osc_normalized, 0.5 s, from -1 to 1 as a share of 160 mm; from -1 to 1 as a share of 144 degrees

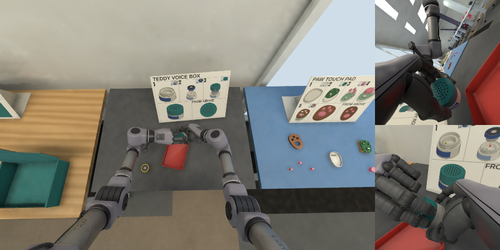R 474 47 81, -28 60 -75, 92 39 -3, 33, tips 14 14 124, 23 78 126, 5 45 63, -12 43 56, -28 40 51. L 458 73 105, 38 -59 -71, 26 81 -53, 67, tips 15 -6 124, 24 -87 126, 5 -88 125, -11 -40 66, -27 -38 59. Base. Camera 216 4 933, 36 3 -93, 8 -100 0

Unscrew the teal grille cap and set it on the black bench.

[0.006, 0.001, 0.005, -0.037, 0.038, 0.048, 0.62, 0.010, 0.001, -0.001, 0.000, 0.000, 0.000, 0.000, 0.000, 0.000, 0.000, 0.000, 0.000, 0.000, 0.000, 0.000, 0.000, 0.000, -0.005, 0.153, -0.246, -0.299, -0.39, 0.000, 0.000, 0.000, 0.000, 0.000, 0.000, 0.000, 0.000, 0.000, 0.000, 0.000, 0.000, 0.000, 0.000, 0.000, 0.000, 0.000, 0.000]
